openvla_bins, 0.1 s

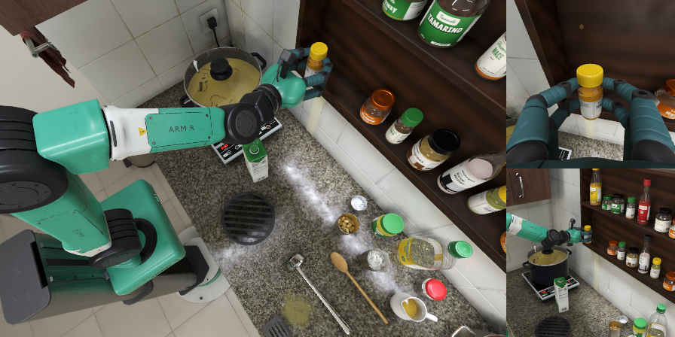R 135 -231 554, 67 -60 43, 74 61 -30, 28, tips 19 -22 146, 18 22 146, -18 23 146, -18 -23 146. Camera 897, -7 -37 -93

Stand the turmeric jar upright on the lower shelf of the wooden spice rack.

134 122 130 128 128 128 26 128 128 128 128 128 128 128 128 128 128 128 128
